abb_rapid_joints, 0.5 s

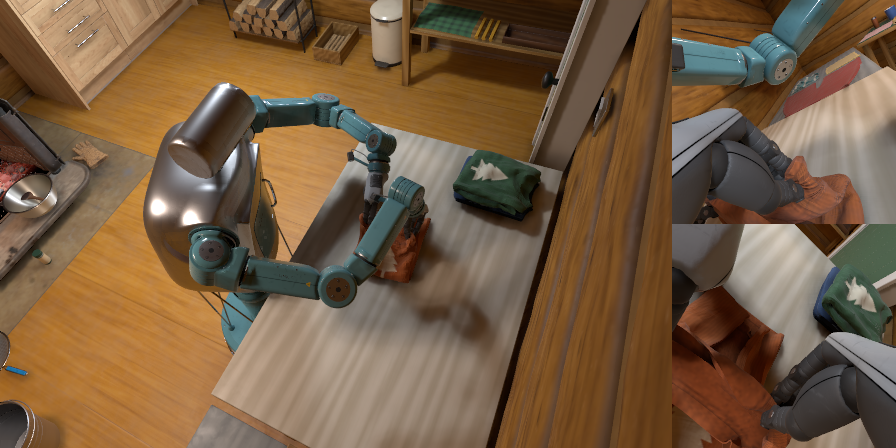R joints 79 11 -53 76 56 -97 -3, 571 -66 133, -16 -32 -93, 59 73 -35, 0, tips 16 34 125, 21 49 125, 6 49 125. L joints 71 30 -63 95 110 -60 -40, 450 -10 135, -19 -37 -91, 0 92 -38, 0, tips 15 -38 125, 22 -50 126, 7 -51 126. Torso joints 246. Base. Camera 479 -741 1223, -9 55 -83, 99 0 -11
T_ROB_R: MoveAbsJ [79.3,11.4,-53.0,76.4,56.1,-97.4,-3.0], vmax, fine, tool0;
T_ROB_R: g_MoveTo 0.2;
T_ROB_R: Set_thumb [16.1,34.0,125.3];
T_ROB_R: Set_index [20.9,49.5,125.4];
T_ROB_R: Set_middle [6.2,49.0,124.7];
T_ROB_L: MoveAbsJ [70.8,30.4,-62.7,95.4,109.7,-60.0,-40.1], vmax, fine, tool0;
T_ROB_L: g_MoveTo 0.0;
T_ROB_L: Set_thumb [14.5,-37.5,124.9];
T_ROB_L: Set_index [21.7,-50.3,125.7];
T_ROB_L: Set_middle [6.7,-51.5,126.3];
Set_torso [246.1];
Set_base [0.0,0.0,0.0];

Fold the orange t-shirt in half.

T_ROB_R: MoveAbsJ [82.8,-0.3,-60.2,54.2,54.8,-89.1,-8.8], vmax, fine, tool0;
T_ROB_R: g_MoveTo 0.0;
T_ROB_R: Set_thumb [19.6,73.8,105.5];
T_ROB_R: Set_index [18.5,25.9,112.7];
T_ROB_R: Set_middle [4.9,38.4,118.8];
T_ROB_L: MoveAbsJ [63.4,32.5,-58.4,85.4,117.1,-64.0,-55.3], vmax, fine, tool0;
T_ROB_L: Set_thumb [19.5,-75.4,105.3];
T_ROB_L: Set_index [17.9,-25.3,112.2];
T_ROB_L: Set_middle [4.8,-37.3,118.3];
Set_base [0.0,-0.1,0.0];
